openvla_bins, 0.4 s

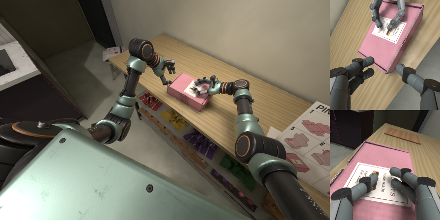R 186 -143 743, -73 -19 65, 47 -84 27, 21, tips 0 -21 146, 12 16 146, -12 18 146. L 31 -174 655, 51 20 84, -16 98 -14, 38, tips 0 28 145, 12 -27 147, -12 -27 147. Base. Camera 626, 0 -56 -83

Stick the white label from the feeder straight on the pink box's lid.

123 131 123 130 125 117 36 128 128 128 128 128 128 128 128 128 121 124 126 128 128 128 81 128 128 128 128 128 128 128 128 128 128 128 128
